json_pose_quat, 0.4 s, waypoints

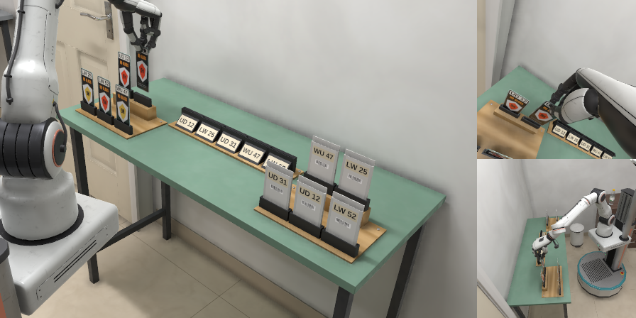R 771 199 250, 7 -2 -100, 94 -32 7, 0, tips 21 59 176, 33 75 178, 3 74 178, -14 60 81, -29 54 76. Base. Camera -580 -690 770, 81 32 -50, 39 -92 5
{"arm": {"position": [0.771, 0.199, 0.250], "rotation": [0.030, 0.812, 0.582, 0.021], "gripper": 0.000, "thumb": [0.021, 0.059, 0.176], "index": [0.033, 0.075, 0.178], "middle": [0.003, 0.074, 0.178], "ring": [-0.014, 0.060, 0.081], "little": [-0.029, 0.054, 0.076]}, "base": [0.000, 0.000, 0.000]}

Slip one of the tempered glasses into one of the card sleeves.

{"arm": {"position": [0.697, 0.065, 0.276], "rotation": [0.032, 0.809, 0.586, 0.024], "thumb": [0.025, 0.097, 0.158], "index": [0.029, 0.057, 0.170], "middle": [0.007, 0.055, 0.167], "ring": [-0.014, 0.060, 0.080], "little": [-0.028, 0.055, 0.077]}}
